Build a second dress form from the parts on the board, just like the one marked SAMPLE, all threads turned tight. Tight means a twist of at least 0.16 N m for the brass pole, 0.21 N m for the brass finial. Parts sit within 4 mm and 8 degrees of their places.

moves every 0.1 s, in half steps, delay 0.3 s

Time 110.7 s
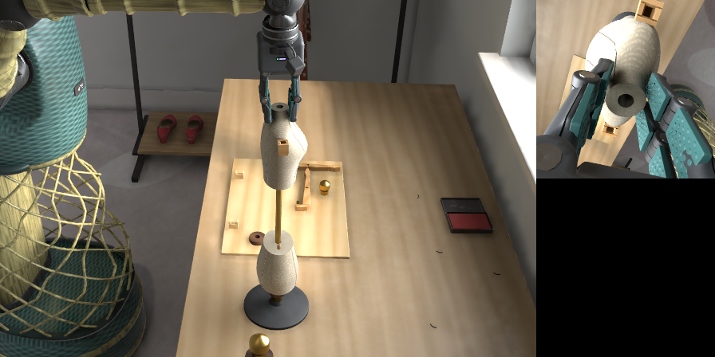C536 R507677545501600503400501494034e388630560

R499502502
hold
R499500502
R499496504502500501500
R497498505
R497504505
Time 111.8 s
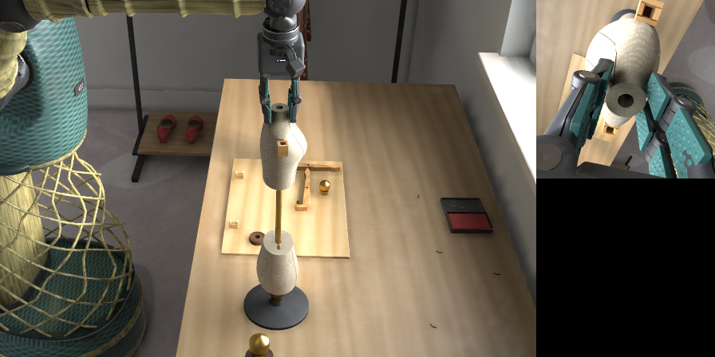C536 R507678545500600505400500494034e388630560

R499502502
hold
hold
R501526502
R498556501
R500580500
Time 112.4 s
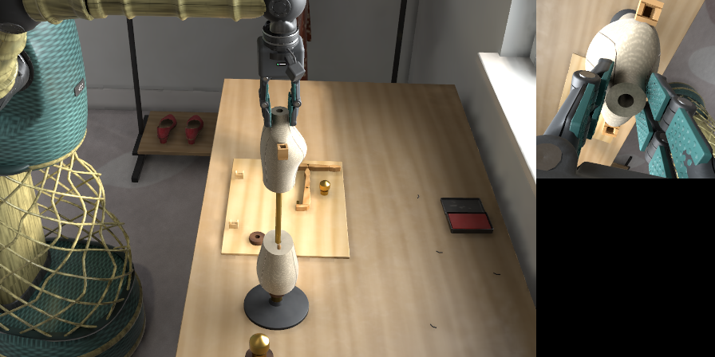C536 R507679545500600505400500494034e387630560

R500586500
R501588502501500502500
R499586502
R499582502
R498572501
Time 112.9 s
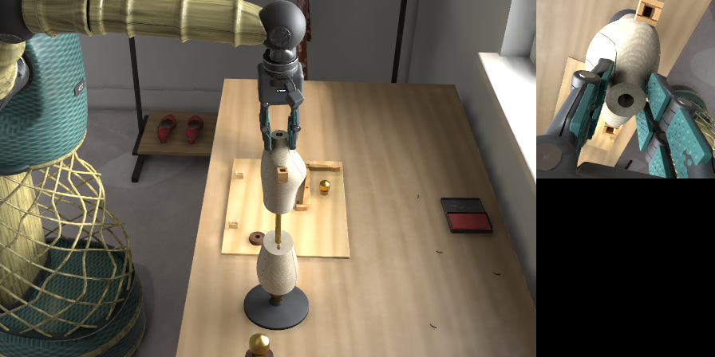C536 R507695545500600505400500494034e387634556

R498552501
R499534502
R499524502
R499522502
R499514502
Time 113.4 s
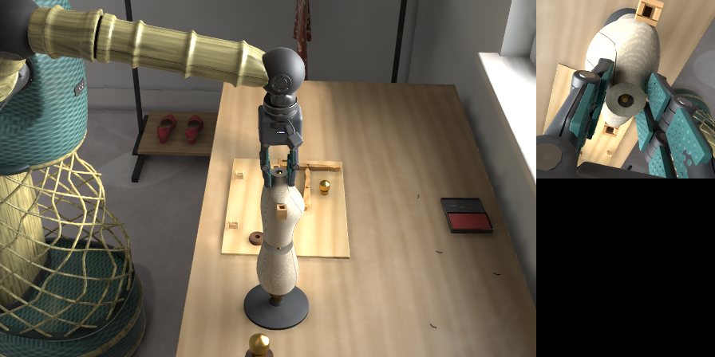C536 R507716545499600505400500494034e388640551

hold
hold
R501500502
hold
R499500502
hold
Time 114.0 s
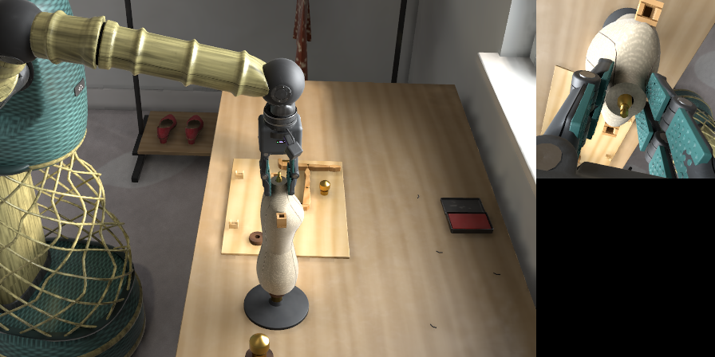C536 R507720545499600505400500494034e389641550

R501500502
hold
hold
hold
R498500501500500500526
hold
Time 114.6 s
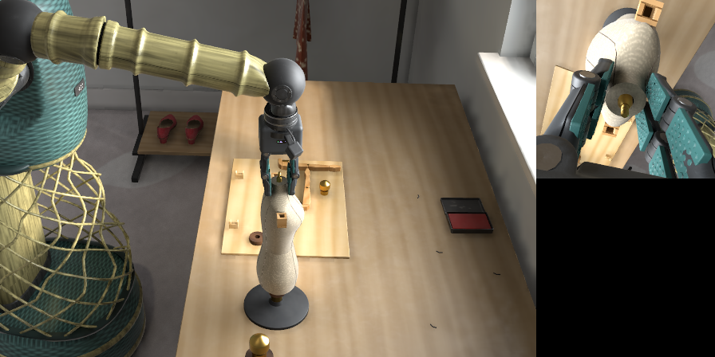C536 R507720546499600505400499494034e389641551

hold
R501502502
hold
hold
hold
R499476502499500498505
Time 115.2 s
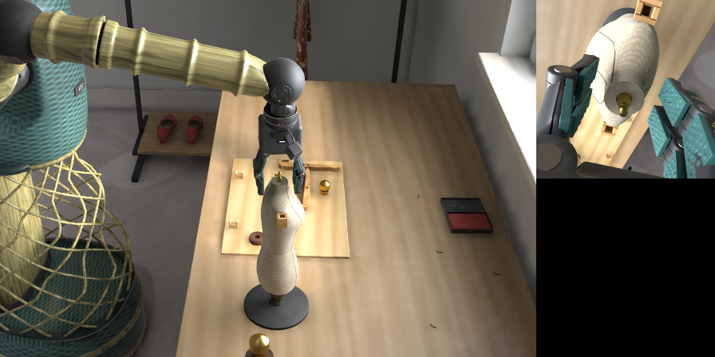C536 R507720545499600505400499494061e389641551

R497450503
R496428507500498500500
R495426518500492500500
R490458551500476500500
R481500587498458499500
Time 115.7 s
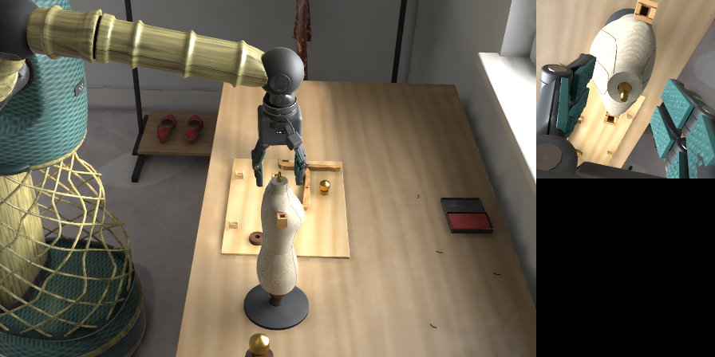C536 R507713546500600505400500493066e388639551

R478532604498450499500
R477548609498448499500
R481568599498452499500
R483584586498458501500
R486598573500464500500
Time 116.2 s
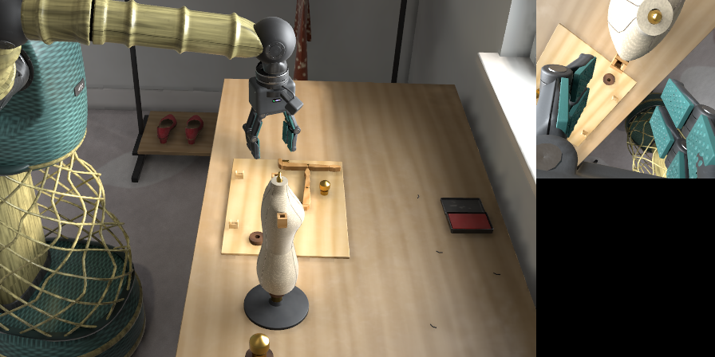C536 R503709565500600503408501462066e384635553

R489608562500468500500
R490612553500474500500
R491612546500478500500
R491614542500480500500
R492618538500482500500
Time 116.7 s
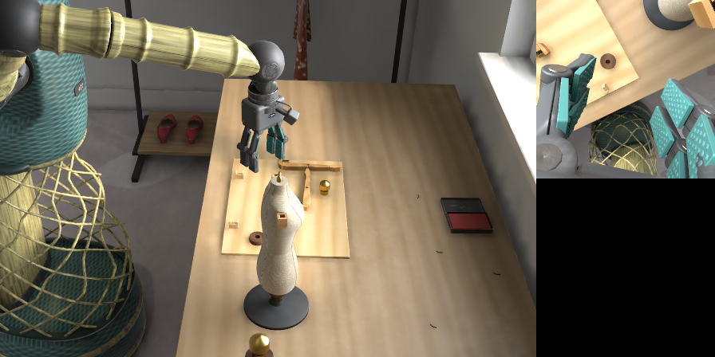C536 R499733586499600501427500432066e388639552

R495620533499484498500
R496618528499486498500
R493614527500488500500
R495606524502490499500
R497582518501492498500
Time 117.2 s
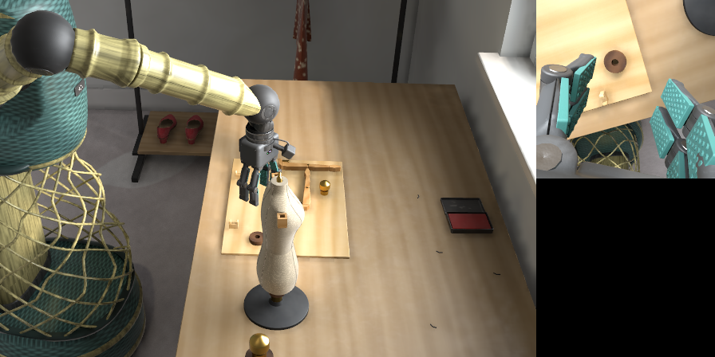C536 R496765596499600500440499420066e400648553

R497556511499494498500
R498528507
hold
hold
hold
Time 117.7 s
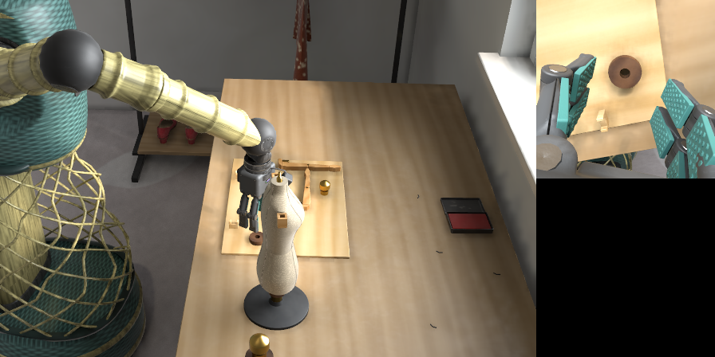C536 R495787601499600500447499415066e410658555

hold
hold
R500522500e506502505
R501542498e514512504
R502552499e515518502
R500550500e516518504
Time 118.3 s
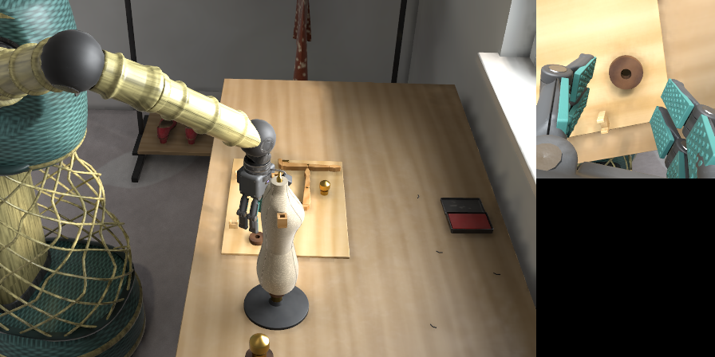C536 R495787601499600500447500415066e411658555

R498546501
R501536502
R501522502
R500508500
hold
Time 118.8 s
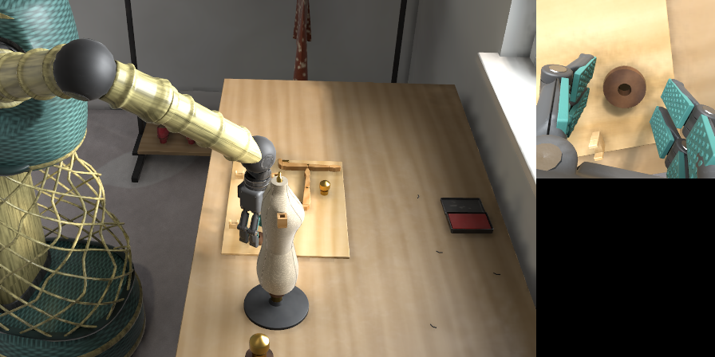C536 R495799600499600500447500415066e416663556

hold
R500502500500500500460
R500502500500500500460
R501502502500500500460
R501500502500500500460
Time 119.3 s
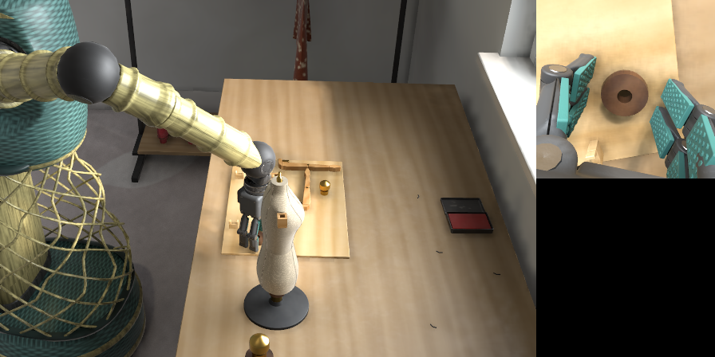C536 R495802601500600500447500415066e417665557

R500502500500500500490
R500502500500500500490
R500502500500500500490
R501502502
hold
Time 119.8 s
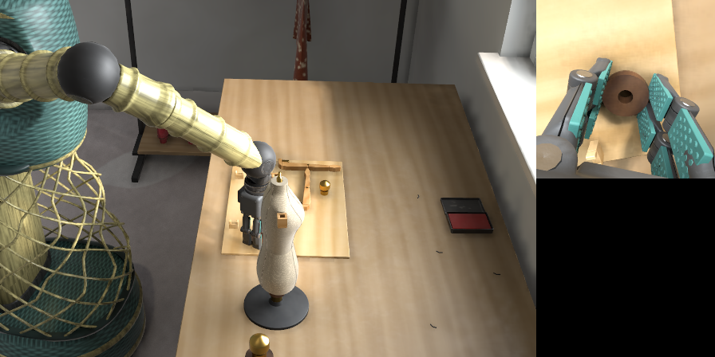C536 R495802601499600500447500415038e417665557

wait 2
R498478501
R498454499
R494432493
R488420487500500500500
R482408474
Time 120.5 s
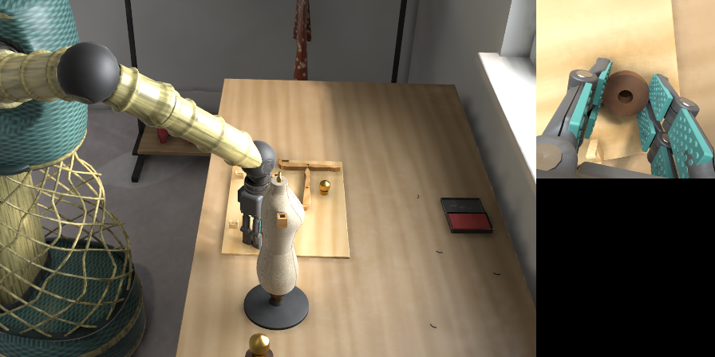C536 R495800600499600500447500415038e416664556

R474404462500498500500
R468400455
R465398452
R467400451499498502500
R471400450
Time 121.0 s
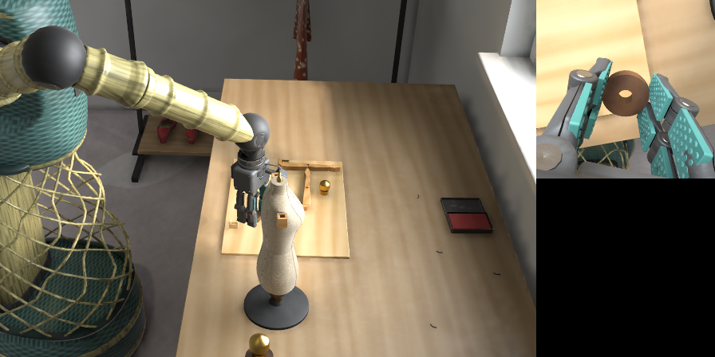C536 R492777595501600500447501415038e401653550

R479398450
R489398447501498502500
R501400446
R511400445499498502500
R522402446498498501500
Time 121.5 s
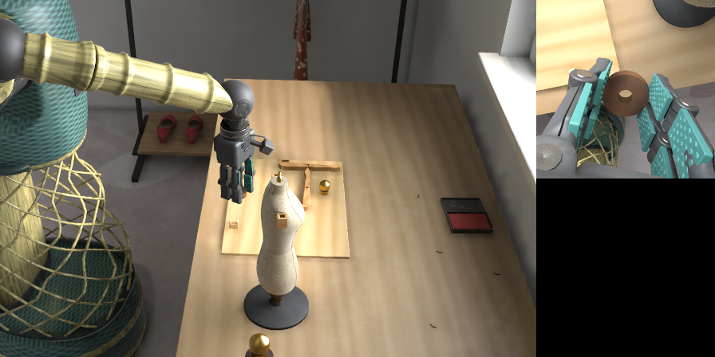C536 R484749581501600500448501414038e380646542

R530402445498498501500
R538406445500498500500
R546410445500498500500
R552418449498498501500
R553424453498498501500
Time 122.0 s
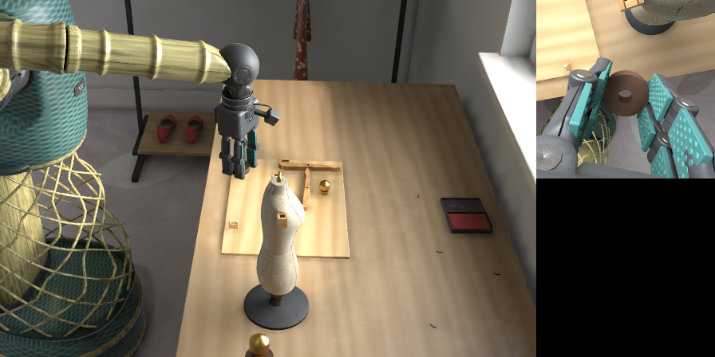C536 R487721566500600501450501413038e372642541

R542442465
R529464477498498499500
R516484489
R504496499
R501502502500500500500
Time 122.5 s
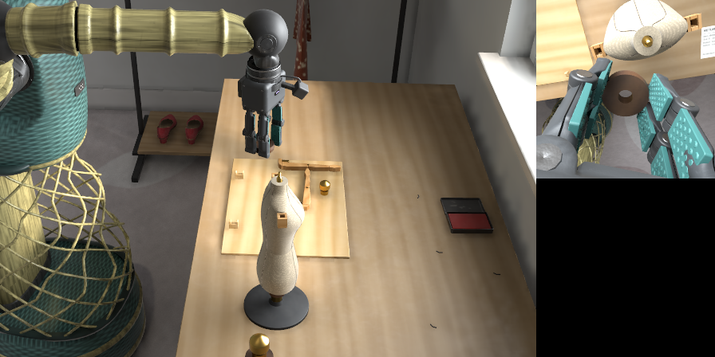C536 R500700553500600501452501412038e380640547

hold
R502504499
R508514491
R514526483
R519536478
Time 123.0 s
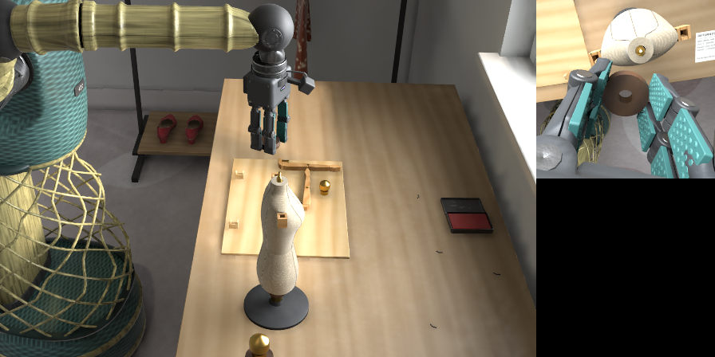C536 R502697551500600501452501412038e382639548

R521540477
R514538483
R508534491
R503530497
R500526500
